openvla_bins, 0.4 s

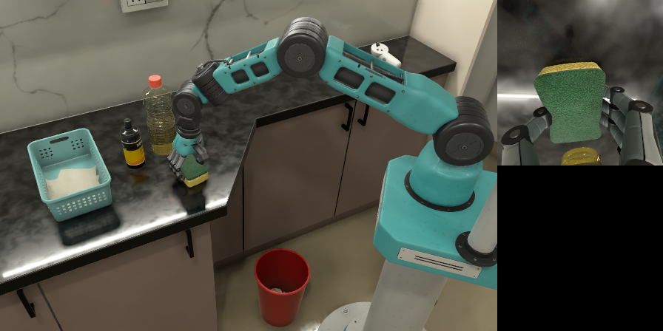R -167 9 1228, -12 76 64, -80 31 -51, 46, tips 0 -35 122, 19 26 123, 0 26 123, -19 25 123. Camera 1652, 1 -76 -65

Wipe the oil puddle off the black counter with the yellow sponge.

128 129 129 130 129 129 77 128 126 128 128 129 128 128 129 128 128 129 128
